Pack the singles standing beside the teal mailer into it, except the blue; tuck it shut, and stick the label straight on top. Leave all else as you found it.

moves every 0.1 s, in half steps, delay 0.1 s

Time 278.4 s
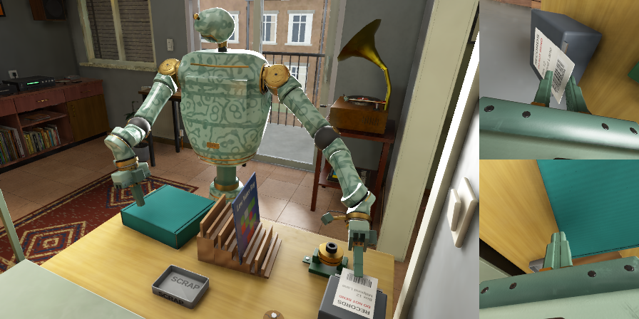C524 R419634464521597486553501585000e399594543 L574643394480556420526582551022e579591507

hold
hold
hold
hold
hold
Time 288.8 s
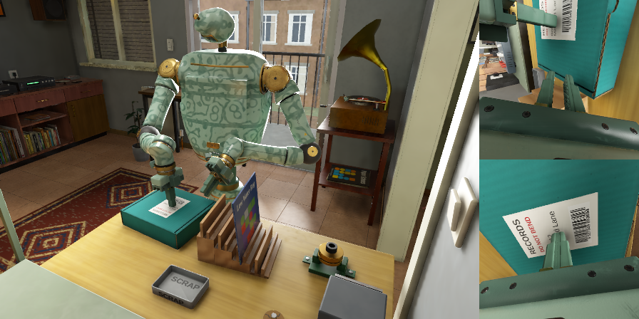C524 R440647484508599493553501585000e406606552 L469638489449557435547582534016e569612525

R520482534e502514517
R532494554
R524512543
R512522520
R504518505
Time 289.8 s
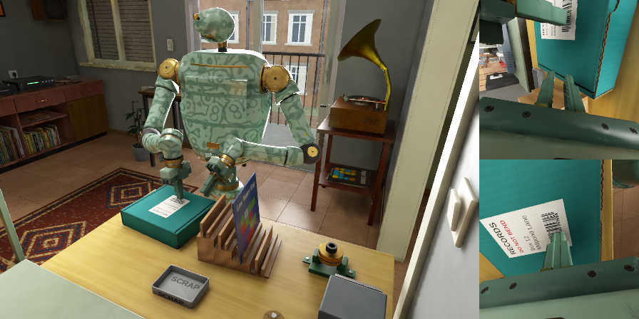C524 R446644493508599493553501585000e406609556 L469638488449557435547581534016e569612525

hold
hold
hold
hold
R496478503500498500540 L500488500500502500534
R492456507500498500540 L498474499
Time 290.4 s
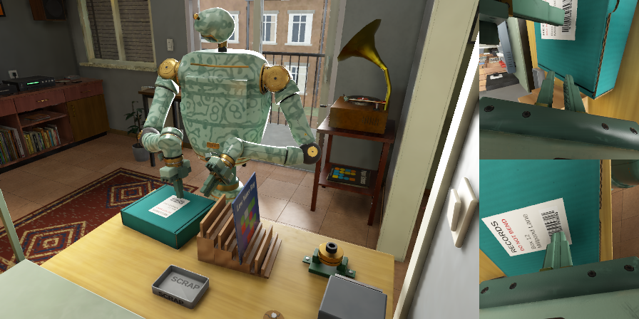C524 R446643493509599494553501585000e406609556 L469638489449557436547581534021e569612525

R475442516500500500540 L495462493
R458436527500500500512e427460492 L488454484e483496477
R442430535e406446497 L480454473e475494470
R436430538503500499500e409442505 L478458465e472494471
R445442534e423444508 L482468470e477494476
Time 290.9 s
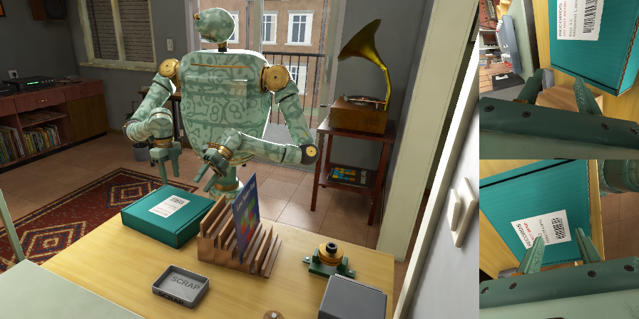C524 R436626499508599492552502585051e391600554 L466627484448557436547582534050e566611521

R463460525e442450507 L488478480e484496484
R482480513 L495488493e490498492
hold
R499498502 L500500500
hold
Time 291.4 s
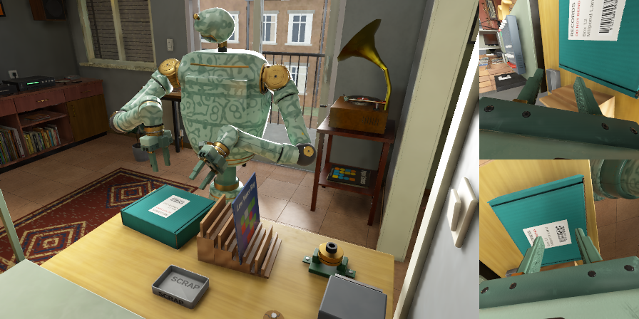C524 R429619503509599493552501585051e378591556 L463623480448557436547581534050e562610517

hold
R500500500
hold
hold
hold
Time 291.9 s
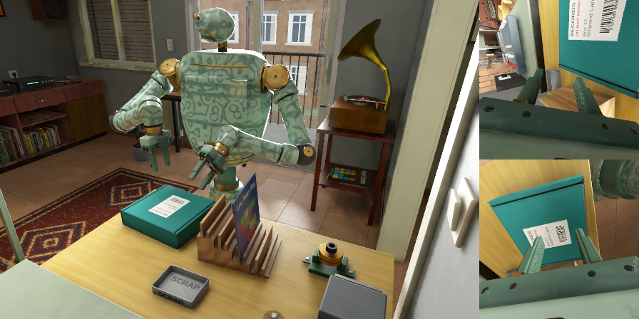C524 R429619503509599494552501585051e378591556 L463623480448557436547581534050e562610517

hold
hold
hold
hold
hold
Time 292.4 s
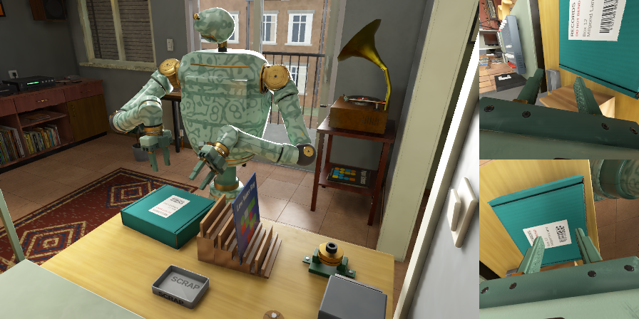C524 R429619503509599494552501585051e378591556 L463623480448557436547581534050e562610517

done
